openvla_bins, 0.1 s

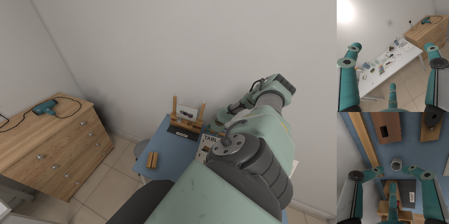R 316 150 889, 1 58 82, -90 36 -25, 46, tips 0 -31 147, 27 15 146, -26 15 147. L -539 360 -206, -76 -17 62, 61 -51 61, 142, tips 0 82 147, 71 -41 147, -71 -41 147. Base. Head -48 43. Camera 794, 0 -73 -68

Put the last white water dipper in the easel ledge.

128 132 130 128 128 128 82 128 128 128 128 128 128 128 128 128 128 128 128 128 128 128 255 128 128 128 128 128 128 128 128 128 128 128 128 128 128
